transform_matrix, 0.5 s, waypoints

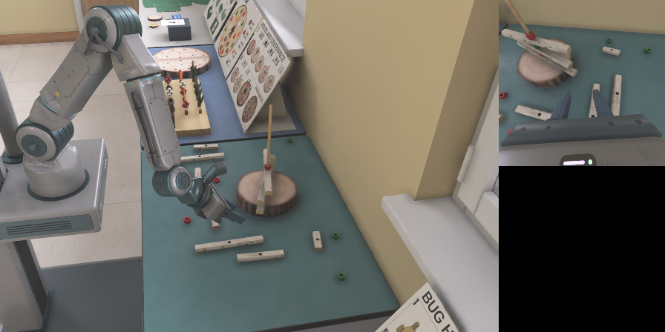R 526 -212 88, 68 20 -70, 28 -96 0, 42. Camera 384 -1112 910, 15 79 -59, 98 -18 2
matrix: 0.674 0.284 0.682 0.526 0.201 -0.959 0.201 -0.212 0.711 0.002 -0.704 0.088; gripper: 0.042

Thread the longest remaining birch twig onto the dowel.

matrix: 0.701 0.065 0.711 0.499 0.045 -0.998 0.047 -0.241 0.712 -0.001 -0.702 0.046
